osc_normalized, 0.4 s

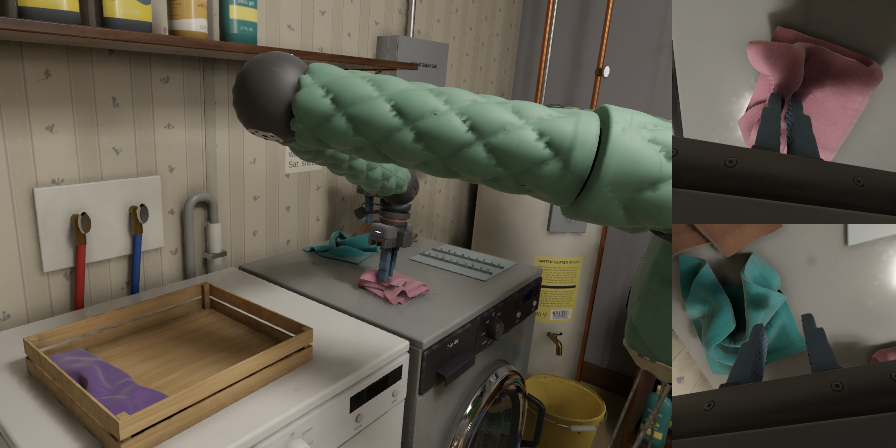R 850 -140 102, 0 0 -100, -100 -1 0, 35. L 665 55 42, 0 13 -99, 1 -99 -13, 8. Base. Camera 36 944 449, 64 -72 -26, -74 -67 4

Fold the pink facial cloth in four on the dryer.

[0.000, 0.000, 0.000, 0.000, 0.000, 0.000, 0.37, -0.003, -0.040, -0.051, -0.123, -0.004, -0.002, 0.89, 0.000, 0.000, 0.000]
